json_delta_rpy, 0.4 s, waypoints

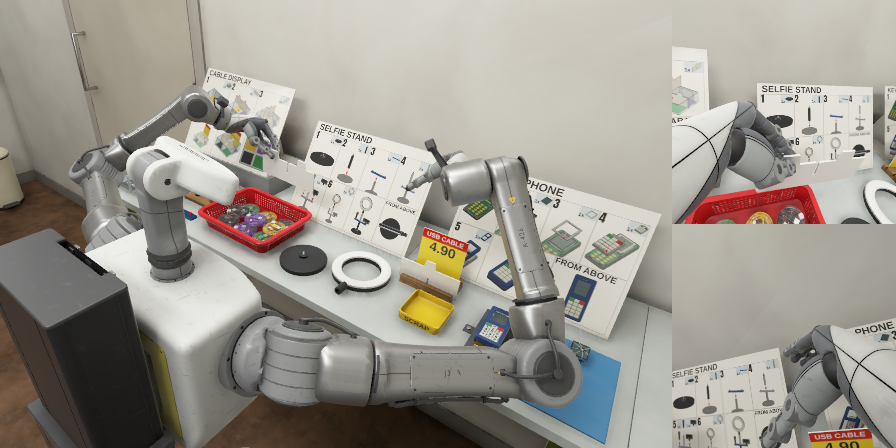R 625 -162 292, 30 77 -56, 95 -23 20, 104, tips 9 -10 133, 25 112 135, 7 113 135, -11 113 131. L 567 277 232, 11 -67 -74, -99 -8 -8, 0, tips 17 -42 133, 25 -56 135, 7 -57 135, -11 -47 60. Base. Camera -252 -537 705, 70 50 -52, 60 -79 5

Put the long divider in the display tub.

{"right": {"position": {"x": -0.1, "y": -0.5, "z": 0.0}, "rotation": {"roll": 0.0, "pitch": -0.1, "yaw": 0.0}}, "left": {"position": {"x": -0.2, "y": -0.6, "z": 0.4}, "thumb": {"thumb_x": 0.7, "thumb_y": -13.4, "thumb_z": -4.7}, "index": {"index_x": -1.5, "index_y": 7.7, "index_z": -2.9}, "middle": {"middle_x": -0.3, "middle_y": 5.5, "middle_z": -2.9}, "ring": {"ring_x": 0.0, "ring_y": 0.7, "ring_z": 0.3}}, "base": {"forward": -22.6, "left": 127.9, "turn_left": 0.0}}
